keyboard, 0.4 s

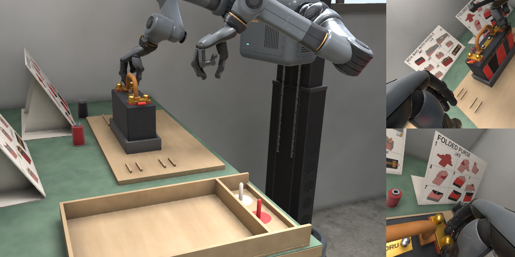R -210 325 1467, 1 100 1, -88 0 47, 17, tips 17 30 123, 25 66 125, 6 62 124, -14 43 56. L 50 231 1158, 1 100 0, 100 -1 3, 22, tips 17 -27 124, 25 -66 125, 6 -66 125, -13 -41 66. Base. Camera 519, 0 32 95, 100 -1 0

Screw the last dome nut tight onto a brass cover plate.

R> d1 f2 w1 q50 thumb 0 -2 1 index 0 -3 0 middle 0 2 1 ring 0 -2 6
